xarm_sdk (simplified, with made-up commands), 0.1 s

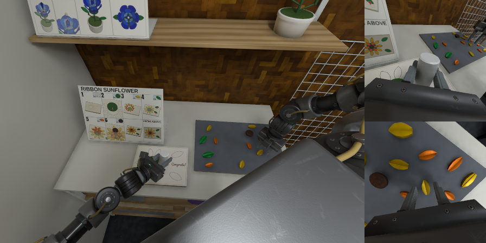R 271 -596 40, 1 0 -100, -99 -17 -1, 41. L 446 -137 95, 35 -84 -42, -92 -38 0, 36. Base. Head -29 51. Camera 115 -37 775, 55 -31 -78, -49 -87 0
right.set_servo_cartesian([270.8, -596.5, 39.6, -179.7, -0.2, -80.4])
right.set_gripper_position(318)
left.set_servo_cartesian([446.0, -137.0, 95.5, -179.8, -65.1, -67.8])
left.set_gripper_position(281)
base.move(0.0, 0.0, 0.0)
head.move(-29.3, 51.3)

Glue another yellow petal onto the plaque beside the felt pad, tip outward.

right.set_servo_cartesian([272.2, -596.3, 24.3, -179.7, -0.2, -81.0])
left.set_servo_cartesian([446.1, -137.2, 86.3, -179.7, -65.0, -67.8])
left.set_gripper_position(209)
head.move(-29.2, 51.3)
